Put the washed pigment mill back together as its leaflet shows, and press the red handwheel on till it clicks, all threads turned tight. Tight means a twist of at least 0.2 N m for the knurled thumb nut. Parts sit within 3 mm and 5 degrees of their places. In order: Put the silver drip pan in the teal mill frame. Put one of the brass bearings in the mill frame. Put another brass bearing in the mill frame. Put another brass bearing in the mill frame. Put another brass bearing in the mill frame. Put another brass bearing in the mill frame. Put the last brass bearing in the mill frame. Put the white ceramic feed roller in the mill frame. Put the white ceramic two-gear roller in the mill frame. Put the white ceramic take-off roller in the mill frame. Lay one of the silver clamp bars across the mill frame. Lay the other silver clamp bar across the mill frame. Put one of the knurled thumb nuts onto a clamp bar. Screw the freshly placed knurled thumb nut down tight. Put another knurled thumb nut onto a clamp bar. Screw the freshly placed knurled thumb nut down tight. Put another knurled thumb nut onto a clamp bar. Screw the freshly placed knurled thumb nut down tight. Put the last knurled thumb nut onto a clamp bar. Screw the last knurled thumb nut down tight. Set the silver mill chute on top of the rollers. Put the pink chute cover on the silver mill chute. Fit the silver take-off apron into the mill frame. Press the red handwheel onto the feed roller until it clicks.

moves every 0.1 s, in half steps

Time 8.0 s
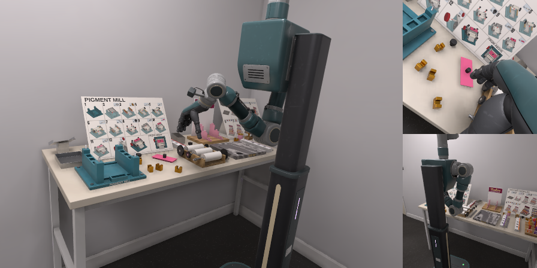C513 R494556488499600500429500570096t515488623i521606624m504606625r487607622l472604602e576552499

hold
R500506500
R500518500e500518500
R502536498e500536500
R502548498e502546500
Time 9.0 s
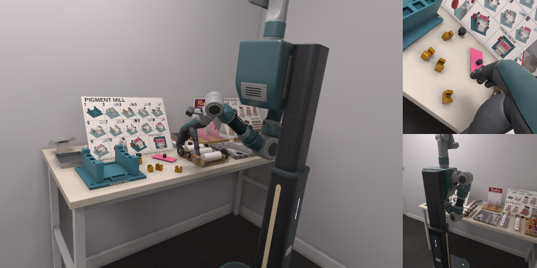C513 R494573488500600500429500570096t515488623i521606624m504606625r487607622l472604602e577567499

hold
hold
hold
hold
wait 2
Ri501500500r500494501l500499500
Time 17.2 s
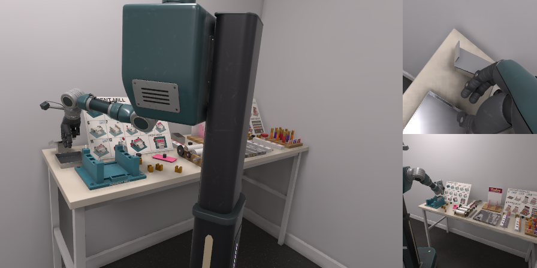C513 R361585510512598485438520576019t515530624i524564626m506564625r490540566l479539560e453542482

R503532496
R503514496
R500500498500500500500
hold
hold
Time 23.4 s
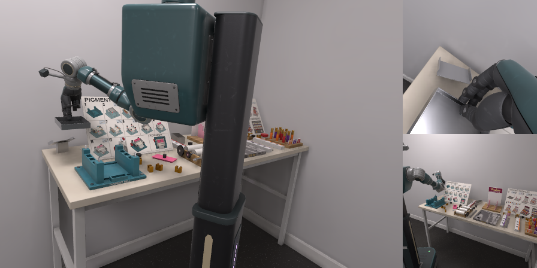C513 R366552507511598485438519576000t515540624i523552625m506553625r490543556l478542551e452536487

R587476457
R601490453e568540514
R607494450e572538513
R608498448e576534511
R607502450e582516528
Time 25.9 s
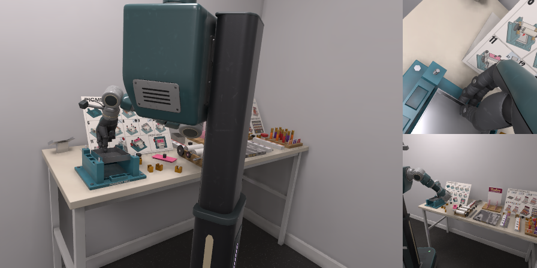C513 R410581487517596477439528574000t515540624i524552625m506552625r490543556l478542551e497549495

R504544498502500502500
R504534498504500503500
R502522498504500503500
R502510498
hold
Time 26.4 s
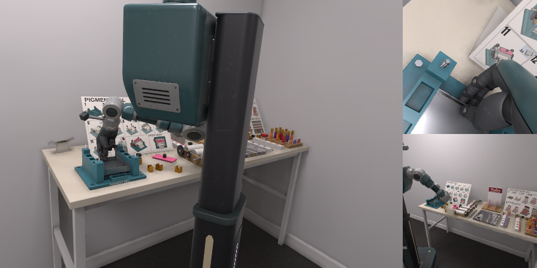C513 R410589487515597480438525575000t515540624i524552625m506552625r490543556l478542551e500550493

hold
R502500498500502500500
R500502498
R500506498500502500500
R500508498500502502500
R502508498500500502500
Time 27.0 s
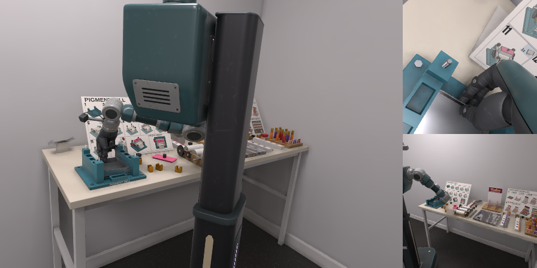C513 R410590487514597481439524576000t515540624i524552625m506552625r490543556l478542551e500551492

R504506498502500502500
R504502498
hold
hold
R504500498498500502500t503524489i497489495m499490495
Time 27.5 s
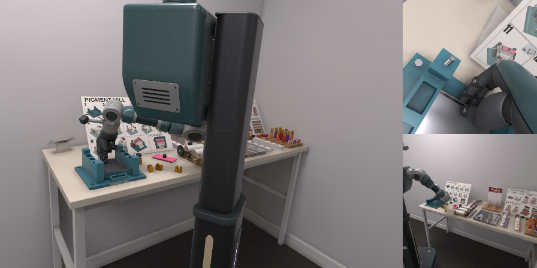C513 R410591487513598483439522576000t515540624i524552625m506552625r490543556l478542551e500551492

Rt500499500i500499500m500499500
Ri500501500m500501500
Rt500499500i500502500m500502500
Rt500500499i500503500m500503500
Rt500499500i500503500m500503500
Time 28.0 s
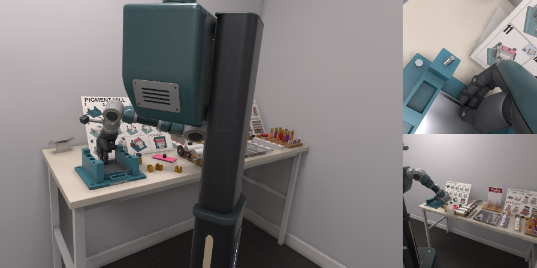C513 R410591487513598482438522576002t515537624i524553625m506554625r490543556l478542551e501551492

R502502498500502500500t500493500i500511500m500508500r500498503l500499502
Rt500492500i500513500m500508500r500499503l501497504
Rt500495500i499511500r500498507l501498507
Ri500503500
Ri500498500r500500504l500499505
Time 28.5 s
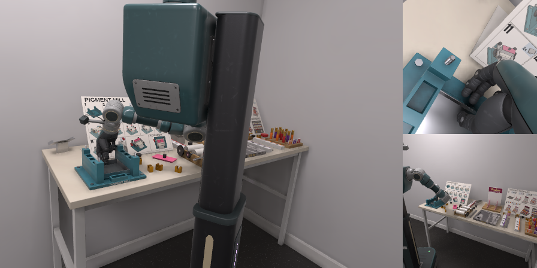C513 R410592487513598483439522576020t515530624i524566625m506563625r490541563l479539557e501551492

Rr500500502l500500506
Rr500500502l500500506
Rl500501504
Rr500499501l500500503
R502492500
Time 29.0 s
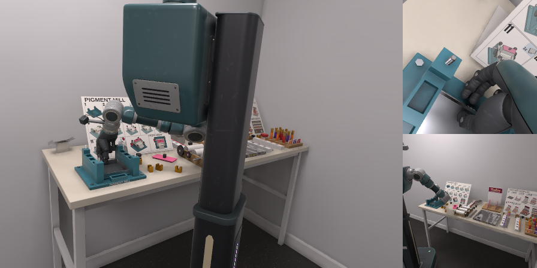C513 R410592487513598483439522576018t515530624i524563625m506563625r490541566l479539563e501551492

R502482500l500500501
R502466500
R502448500l500501500
R500430500l500501500
R500416498l500501499
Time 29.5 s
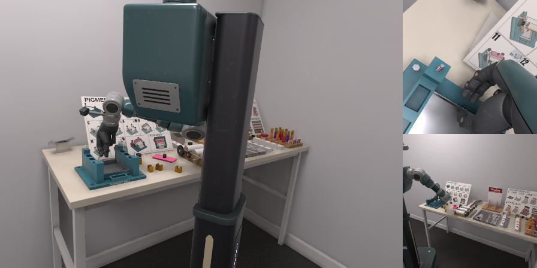C513 R410582487513598482439522576018t515530624i524563625m506563625r490540566l479539564e499550494

R500414498l501499497e475478523
R498416498
R498428498t500496500i500504500m500504500l500500498
R500444496l500500499
R502464498t500497500l500500499
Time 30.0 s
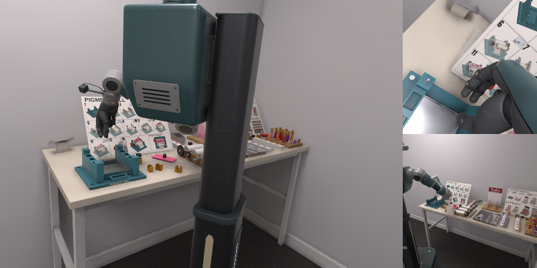C513 R410564487513598482439522576022t515528624i524565625m506565625r490540566l479539561e492545498

Rl500500499
hold
hold
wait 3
R500500496
hold
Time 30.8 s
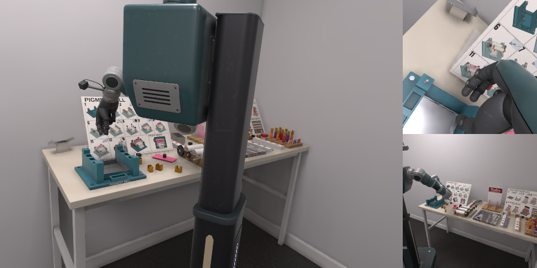C513 R410561487513598482439522576026t515526624i524567625m506567625r490540566l479539560e491545498

hold
hold
B500498499
B499496497
B499492494
B498487490
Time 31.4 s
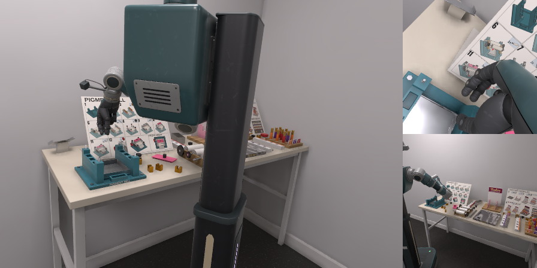C513 R411561489513598482440522577026t515526624i524567625m506567625r490540566l479539560e493545500

B498482486
B497478483
B496474480
B495470478
B495467475
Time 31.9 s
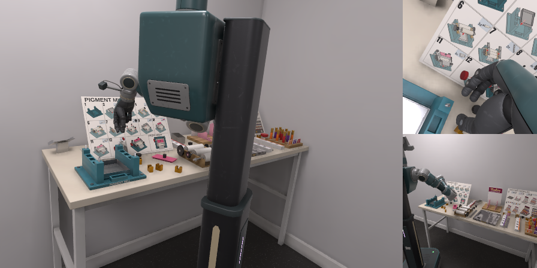C513 R424561505512598481444522580026t515526624i524567625m506567625r490540566l479539560e506545510

B494463472
B493460469
B493457467
B492454464
B492451462
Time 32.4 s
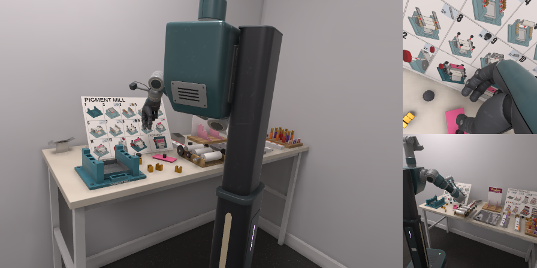C513 R448561531509598480454522586026t515526624i524567625m506567625r490540566l479539560e530545527

B491449461
B491448460
B490446459
B490445457
B490444457
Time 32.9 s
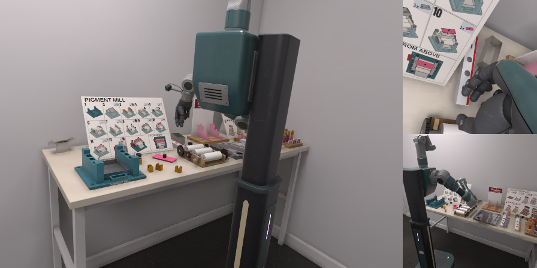C513 R484561560506598479467522592026t515526624i524567625m506567625r490540566l479539560e565545544

B491443456
B491443456
B490443456
B490444457
B490445458
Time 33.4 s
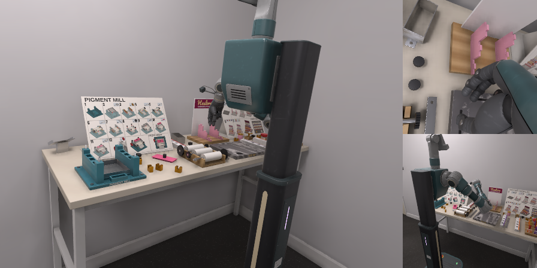C513 R527561585503598478482522596026t515526624i524567625m506567625r490540566l479539560e604545557

B491446458
B491448459
B491449461
B492452463
B492454465
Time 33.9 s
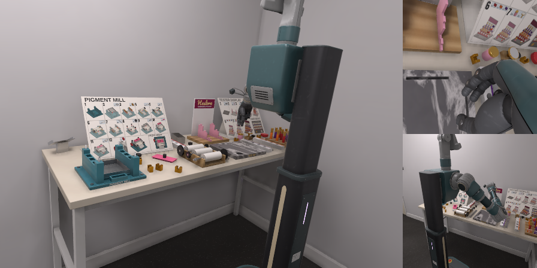C513 R565561601500598478495522597026t515526624i524567625m506567625r490540566l479539560e641545563

B493457466
B493460469
B494463472
B495467475
B496471477
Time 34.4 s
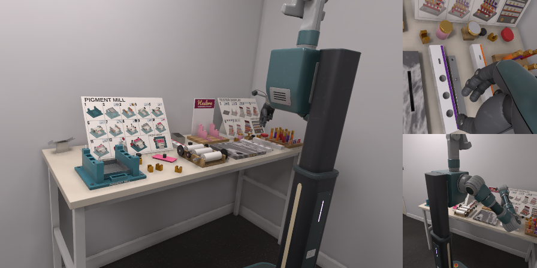C513 R603561610497598478507522597026t515526624i524567625m506567625r490540566l479539560e670545564

B496475480
B497478484
B498483487
B498487490
B499492493
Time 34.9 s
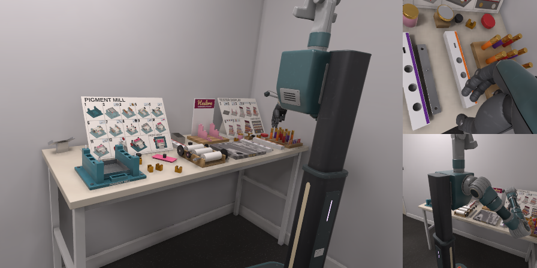C513 R620561614496598478512522597026t515526624i524567625m506567625r490540566l479539560e684545563

hold
hold
hold
hold
hold
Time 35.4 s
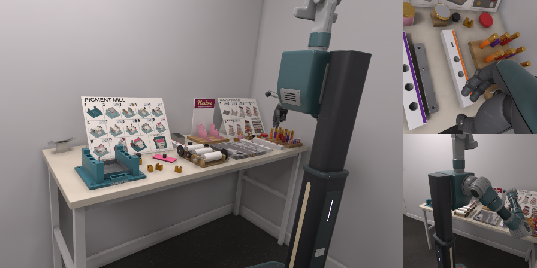C513 R621561614496598479513522597026t515526624i524567625m506567625r490540566l479539560e686545563

R498498516502498500500
R495498537504494500500
R492500562506490499500
R492500578508488499500
R489500592510486499500
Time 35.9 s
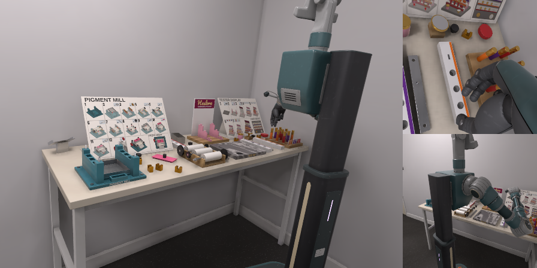C513 R620561626498598482507519598026t515526624i524567625m506567625r490540566l479539560e683543567

R488498600512486499500
R489498604512484501500
R489498604512484501500
R489500604512484501500
R489500606512484501500
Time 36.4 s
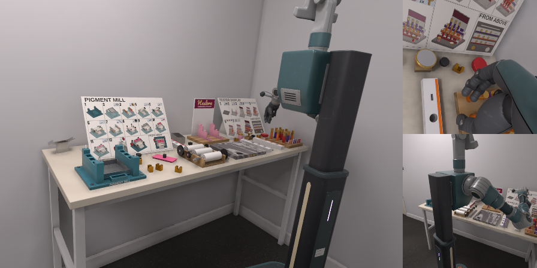C513 R618561653500600490493510599026t515526624i524567625m506567625r490540566l479539560e675538577

R489500604512484501500
R490504598512486501500
R490516584510488501500
R492532565508490501500
R495554541506494501500
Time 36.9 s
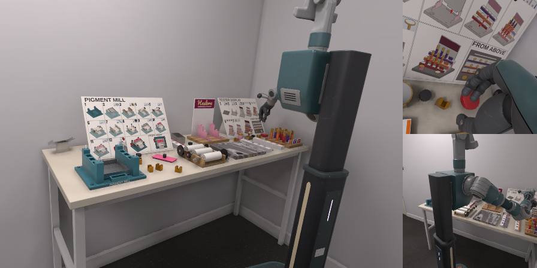C513 R616565678500600498482502598026t515526624i524567625m506567625r490540566l479539560e663532585

R497572521506496501500
R499582506
R500580498
R500564496
R498544496
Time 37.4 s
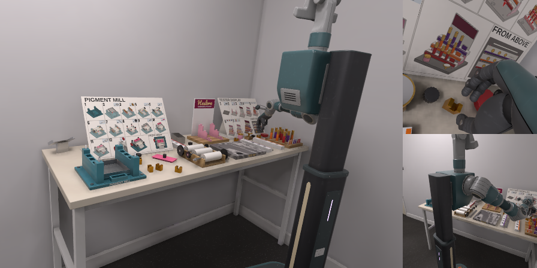C513 R616584681500600500480500598026t515526624i524567625m506567625r490540566l479539560e659536583

R500522496
R500508496
hold
hold
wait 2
R498496496
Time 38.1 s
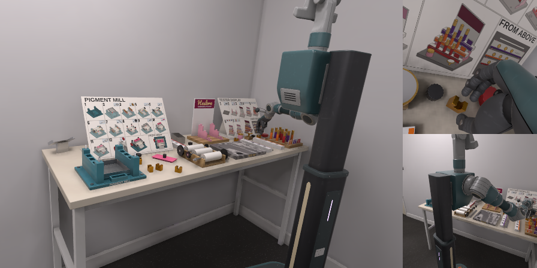C513 R616587681500600500480500598026t515526624i524567625m506567625r490540566l479539560e658537582

R496496497
hold
hold
hold
R499498504500502500500
R495498511500504500500
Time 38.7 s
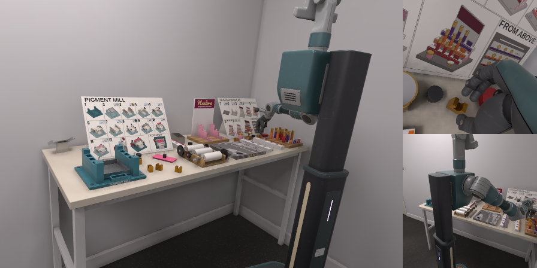C513 R615587682500600500481500598026t515526624i524567625m506567625r490540566l479539560e657536583

R495502509
R498510502
R502516498
R500522496
R499524494
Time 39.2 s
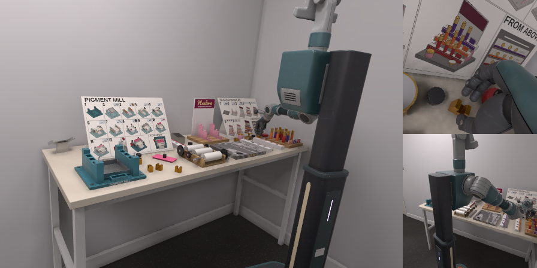C513 R615591683500600500482500598026t515526624i524567625m506567625r490540566l479539560e654536583

R499524494
R500516496
R500510498
R500504498
hold
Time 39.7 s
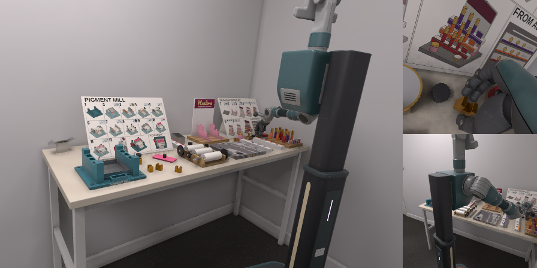C513 R615595683500600500482500598026t515526624i524567625m506567625r490540566l479539560e653536583

R500498496
Rt500503500i500499500m500497500
Rt500505500i500497500m500495500
hold
Rt500504500i500497500m500495500
Rt500504500i500496500m500495500
